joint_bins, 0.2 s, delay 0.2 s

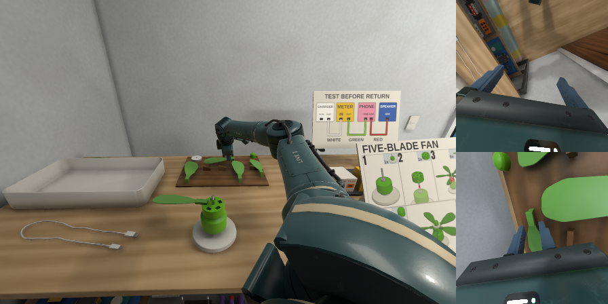R joints 106 64 -123 47 -98 59 132, 524 -720 58, 25 -49 -84, -53 66 -54, 28. L joints 138 29 -119 76 -50 98 -141, 485 191 287, 0 0 -100, 0 100 0, 110. Torso joints 265. Base. Head -55 24. Camera 82 -76 427, 52 -75 -41, -82 -57 0

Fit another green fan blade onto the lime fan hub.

120 123 131 116 134 124 122 65 128 128 128 128 128 128 128 255 128 128 128 128 128 128
